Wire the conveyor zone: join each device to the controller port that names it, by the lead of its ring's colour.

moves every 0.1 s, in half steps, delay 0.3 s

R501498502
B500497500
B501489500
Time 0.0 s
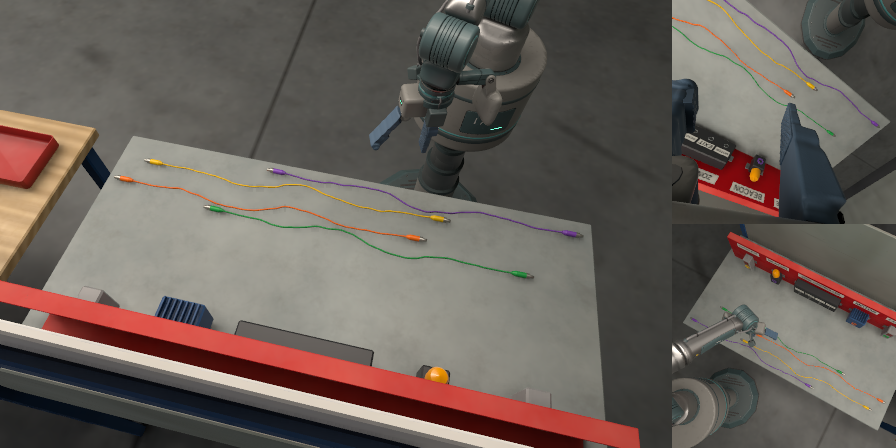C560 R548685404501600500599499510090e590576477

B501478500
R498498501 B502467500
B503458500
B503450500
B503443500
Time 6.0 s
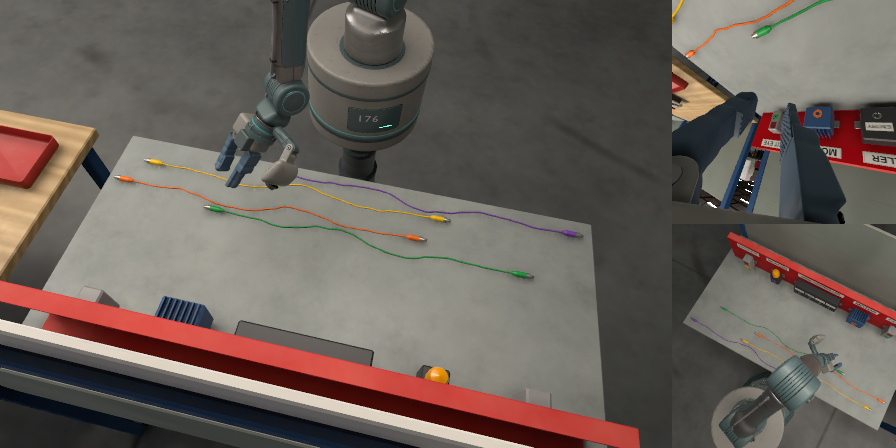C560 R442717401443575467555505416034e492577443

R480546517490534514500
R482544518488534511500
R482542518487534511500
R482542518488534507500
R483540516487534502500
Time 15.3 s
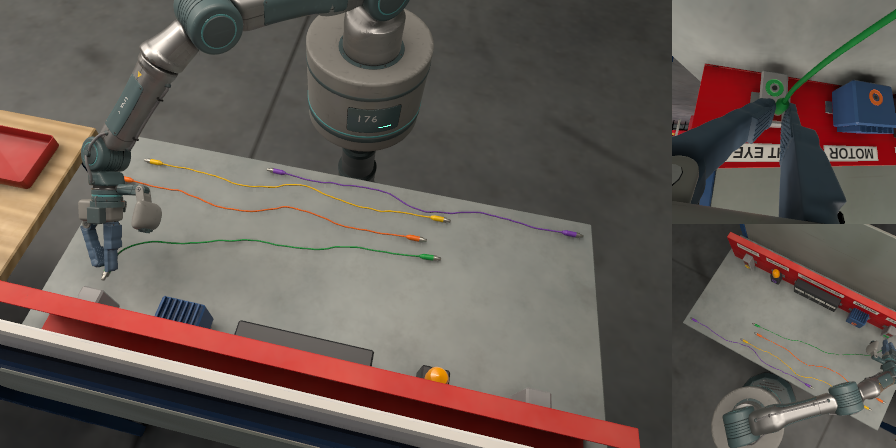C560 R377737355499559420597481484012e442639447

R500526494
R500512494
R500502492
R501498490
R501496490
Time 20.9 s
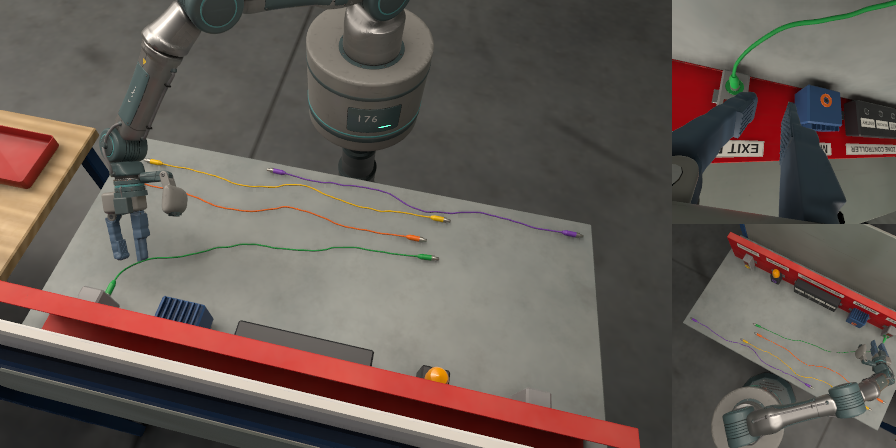C560 R397736362512561422598481501034e444627448

R617504513500470500500
R617504513501468498500
R617504513501468498500
R617504513500468500500
R617502513500470500500
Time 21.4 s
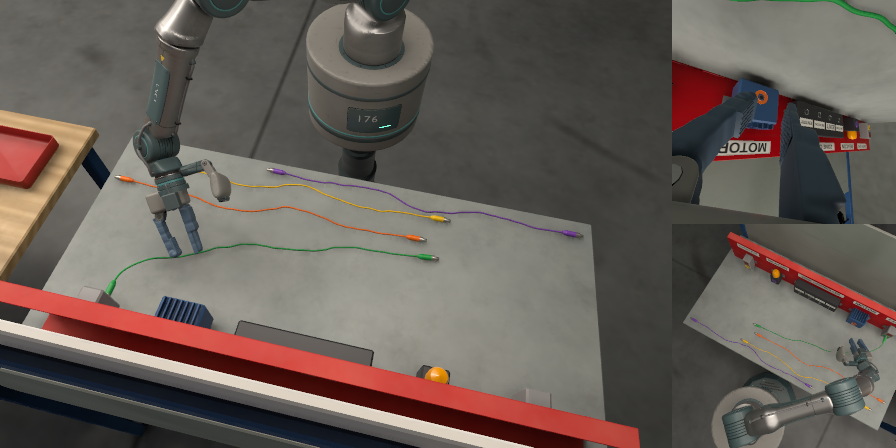C560 R427737367533561428595482527034e449618445

R617504513502470499500
R616504515502470499500
R615504514500470500500
R615504514500470500500
R615504514500470500500
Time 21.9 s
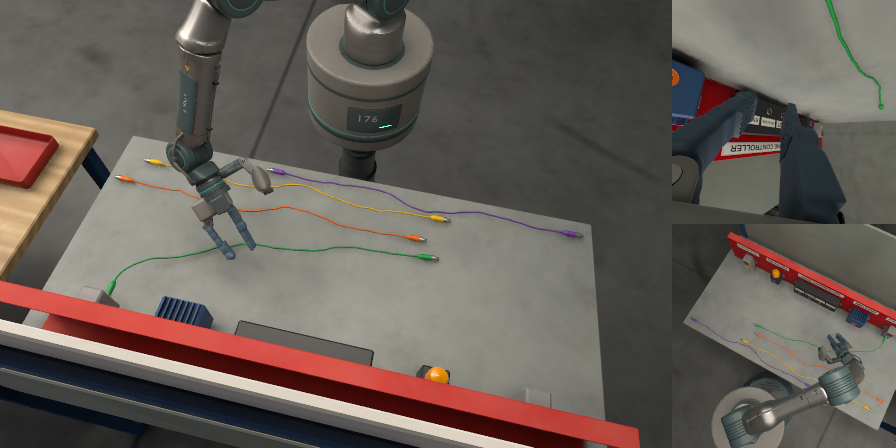C560 R461738370553562441582481554034e459613436

R613502514500470500500
R612502515500470500500
R612502515501470498500
R612504515501470498500
R614504516500472500500
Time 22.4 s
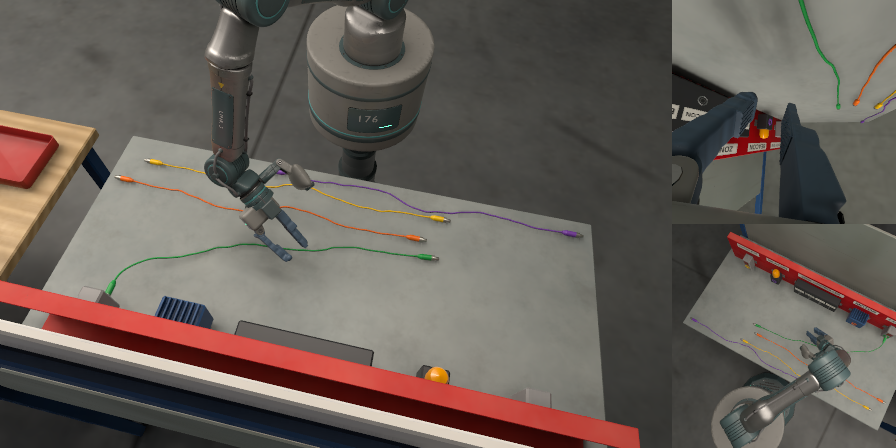C560 R492740373566562458564482574034e471611426

R612502515500472500500
R612502515500470500500
R612502515500470500500
R610504515500472500500
R610508515500474500500
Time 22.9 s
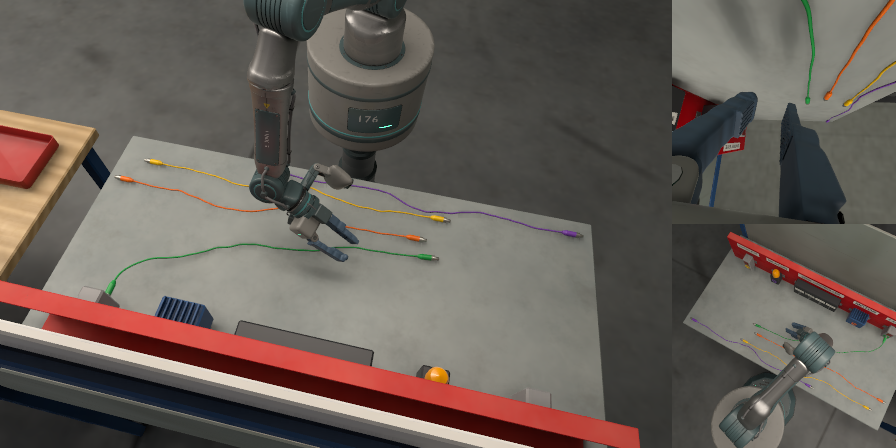C560 R522741377575562478542481589034e488611416

R606512514500476500500
R594518512500480500500
R578520510498486499500
R556516508499492498500
R536512506501494498500
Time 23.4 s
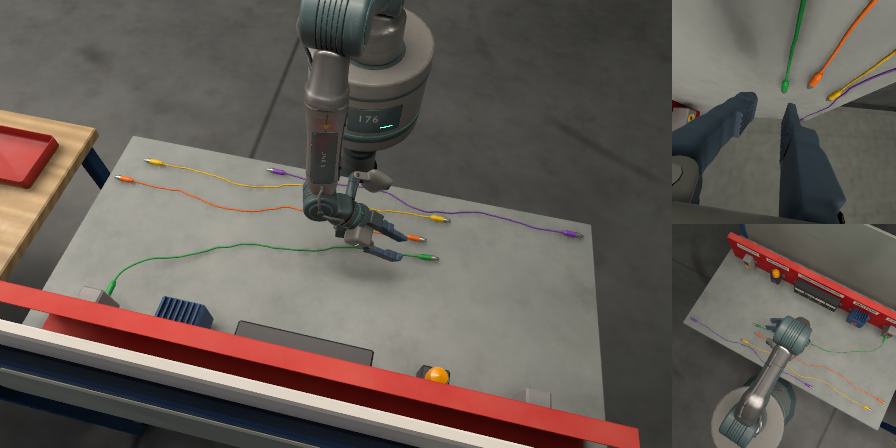C560 R551744380578563497519481596034e508613408

R517506505
hold
hold
hold
hold
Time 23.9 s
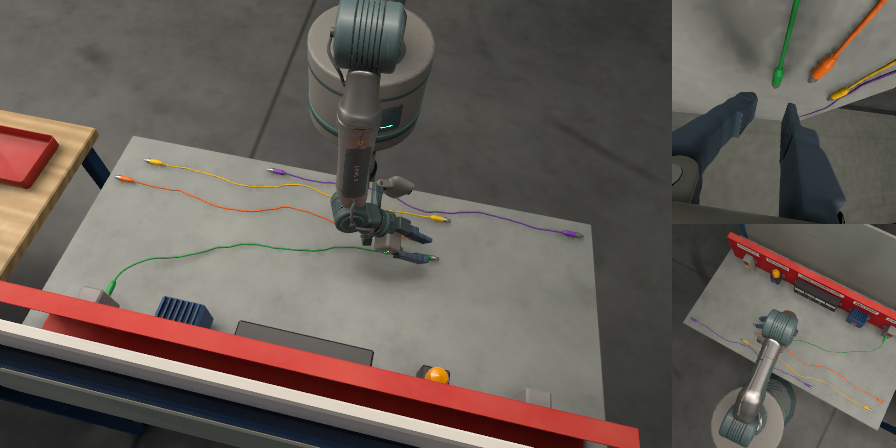C560 R563749381578562503512481597034e515617405

hold
R500498500
R498498499
hold
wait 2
R512518501499500502487
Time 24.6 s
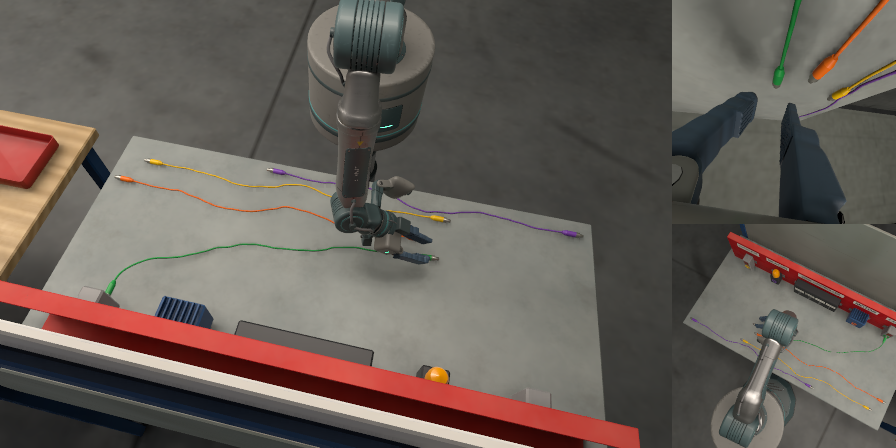C560 R562748381578562502512481597034e514617405

R523540498
R525548499
R515544498
R506534502
R501522502
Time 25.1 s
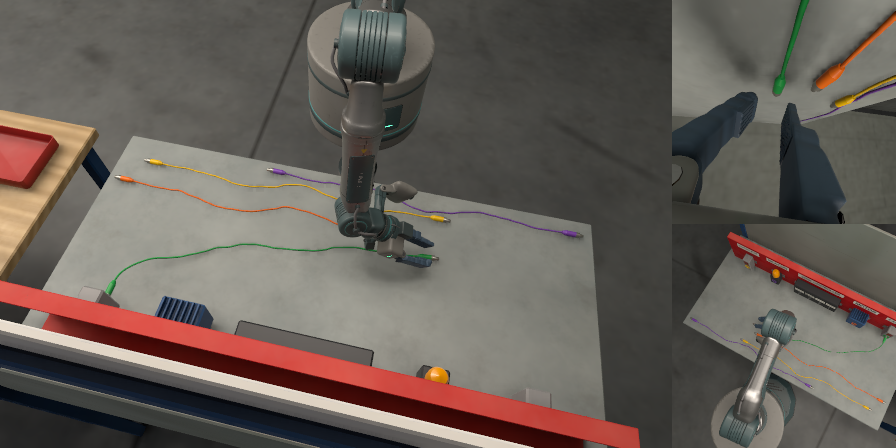C560 R565754381578562503512481597028e516620404

R501512502
R499506502
hold
hold
hold
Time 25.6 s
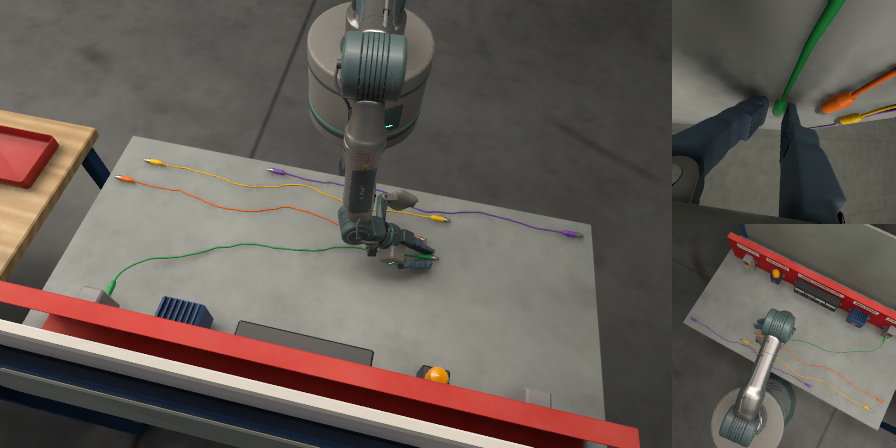C560 R566761380578562502512481598021e517628401

hold
R501502502502502501480
R501500502
R501500504
hold
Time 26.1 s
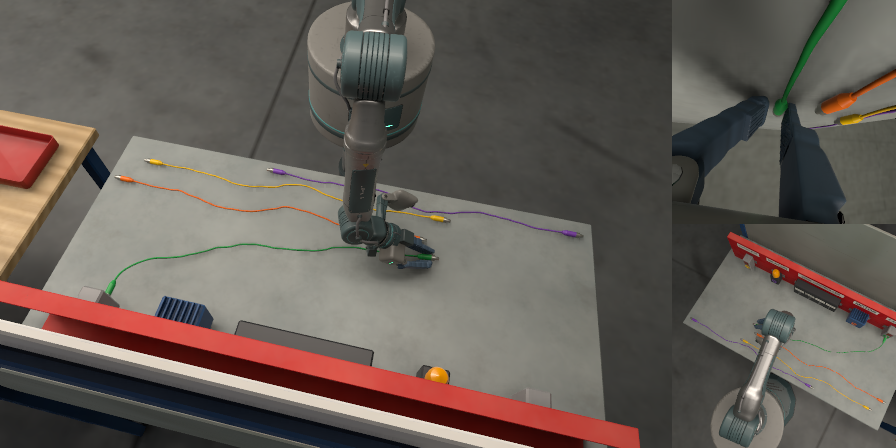C560 R566761380578562502512482598021e517628401

hold
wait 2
R497478497500506500500
R493454488500512500500
R485436471498520499500
R477434456498528499500
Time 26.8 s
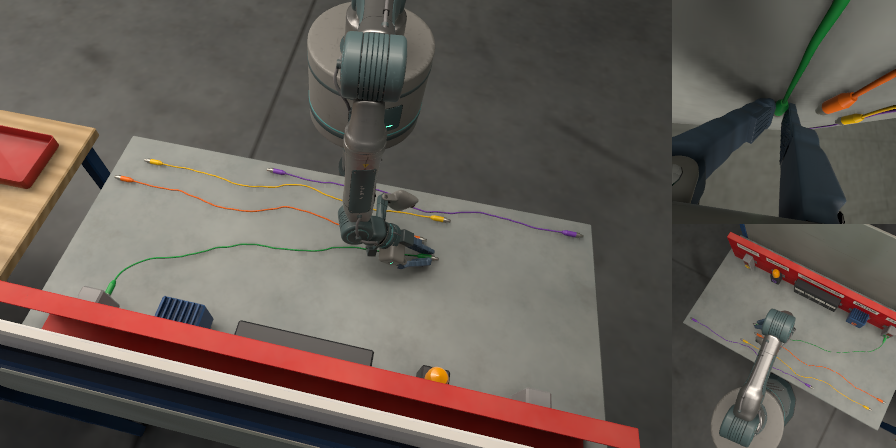C560 R566761380578562501513481597013e517628401

R468446443500534500500
R465462434501536498500
R463474427499536498500
R459480424498536499500
R458482428498538499500
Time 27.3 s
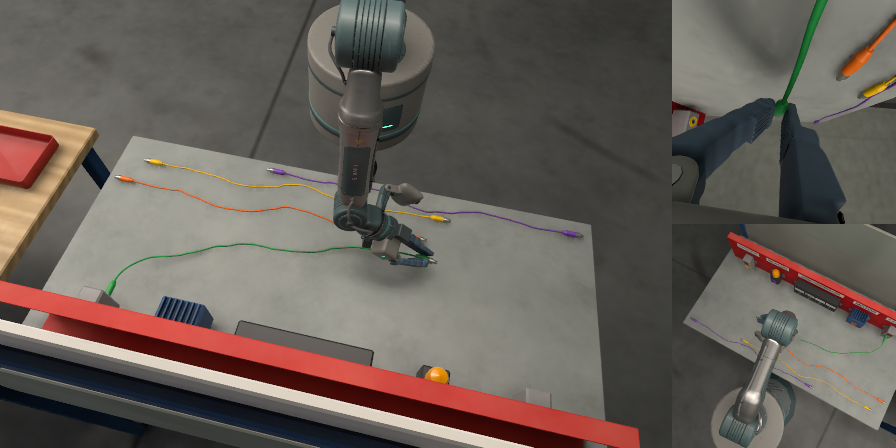C560 R561748370576563485534482592013e514615406

R457482432500538500500
R457484440500536500500
R455484447498536501500
R454486458498538501500
R453488468500538500500
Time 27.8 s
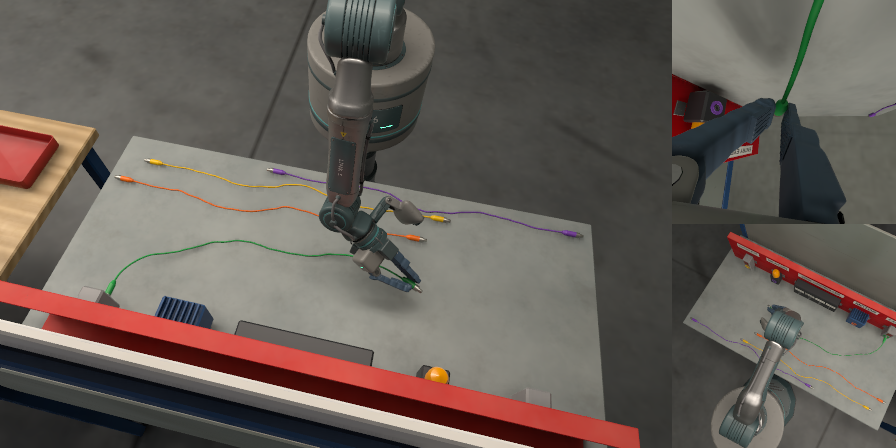C560 R550743350568562460562481576013e511613408

R453490476500536500500
R451492482498536499500
R451492490498538499500
R449494498500538500500
R448494506500536500500
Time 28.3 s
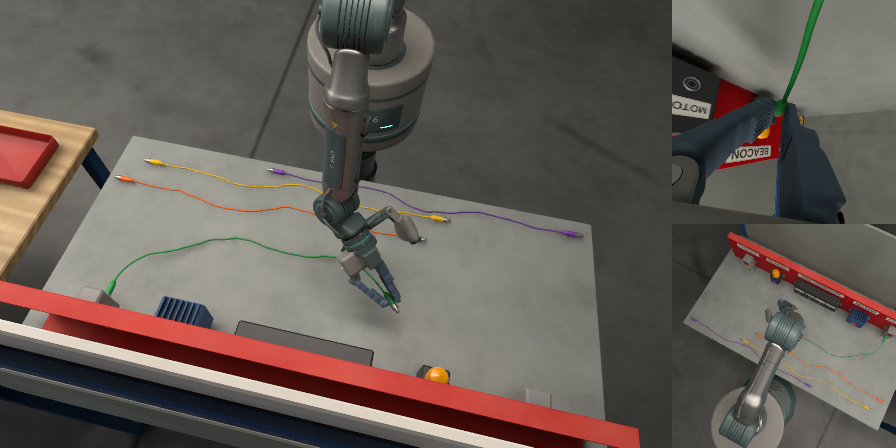C560 R535740338548562438586481548013e509609409

R447494510498536501500
R447496512498536501500
R445496509500536500500
R442496498500538500500
R441498487500536500500
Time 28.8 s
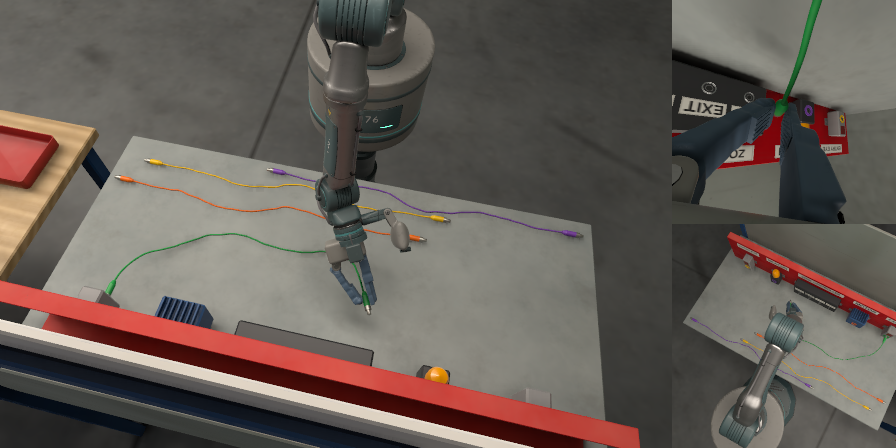C560 R521739339524561425597481516013e509607411

R449500467500528500500
R459500453499520502500
R473500457499512502500
R488498469500506500500
R496496484
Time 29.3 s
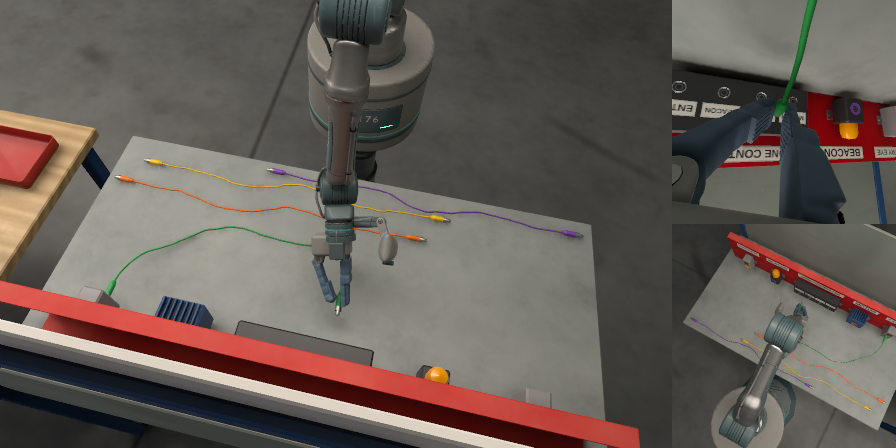C560 R507739336503561421597480488013e509607411

hold
hold
hold
hold
hold
